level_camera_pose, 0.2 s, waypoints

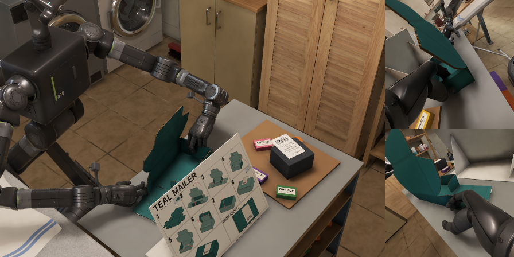R -225 1384 1278, 25 53 81, 96 0 -29, 36, tips 15 21 124, 24 72 125, 7 72 125, -10 40 66, -21 39 60. L -9 1380 1458, -10 98 -19, 51 21 84, 7, tips 15 -36 123, 23 -59 125, 7 -58 124, -10 -43 55, -22 -42 51. Base. Camera 2279, -1 66 75, 100 1 0
R444846569525553581596500471036t500500500i500500500m500500500r500500500l500500500 L498845614490598481551521584007t500500500i500500500m500500500r500500500l500500500 B500500500

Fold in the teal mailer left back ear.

R452845568529553580594500466036t500500501m499500500r500500499l500500499 L498847615489598482550521584000t507473488i499512495m499513494l501500500
